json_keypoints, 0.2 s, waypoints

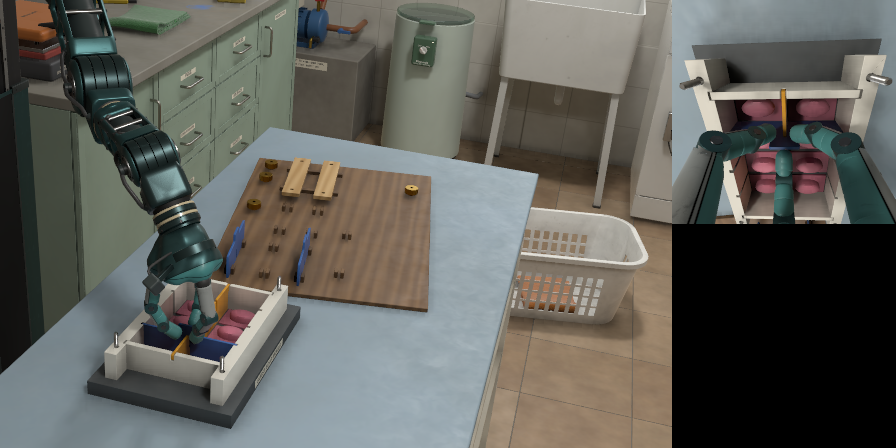R 520 -425 77, 3 3 -100, -86 52 -1, 21, tips 0 -19 152, 14 8 152, -18 10 151. Base. Camera 984 -1466 800, -22 87 -44, 96 28 8
{"arm": {"points": [516.3, -428.4, 197.0, 537.6, -435.3, 77.4, 502.9, -414.4, 76.9], "thumb": [0.0, -18.6, 151.9], "index": [14.1, 8.2, 152.2], "middle": [-18.0, 10.4, 151.2]}, "base": [0.0, 0.0, 0.000]}

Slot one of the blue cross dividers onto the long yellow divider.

{"arm": {"points": [516.3, -428.4, 203.9, 538.6, -436.0, 84.3, 502.0, -413.9, 83.7], "thumb": [0.0, -17.0, 152.1], "index": [14.8, 8.1, 152.2], "middle": [-21.6, 12.6, 152.0]}, "base": [0.1, 0.0, 0.000]}
